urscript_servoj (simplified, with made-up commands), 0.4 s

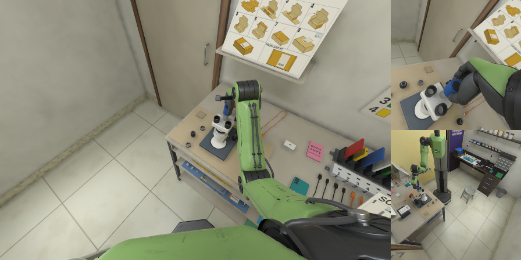R joints 26 6 105 -94 9, 588 -207 303, 2 -1 -100, 98 -17 2, 32, tips 15 23 124, 23 70 125, 6 70 125, -10 42 56. Torso joints 917. Base. Camera 122 -8 822, 57 -6 -82, -11 -99 0
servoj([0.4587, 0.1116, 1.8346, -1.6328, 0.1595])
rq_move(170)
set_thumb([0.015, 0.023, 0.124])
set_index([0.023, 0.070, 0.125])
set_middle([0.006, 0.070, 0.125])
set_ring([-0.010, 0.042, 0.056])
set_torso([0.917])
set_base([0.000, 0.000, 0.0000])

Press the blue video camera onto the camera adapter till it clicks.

servoj([0.4614, 0.1056, 1.8277, -1.6281, 0.1512])
rq_move(210)
set_thumb([0.018, 0.057, 0.112])
set_index([0.022, 0.052, 0.119])
set_middle([0.006, 0.054, 0.118])
set_ring([-0.010, 0.042, 0.057])
set_base([0.000, 0.000, -0.0003])
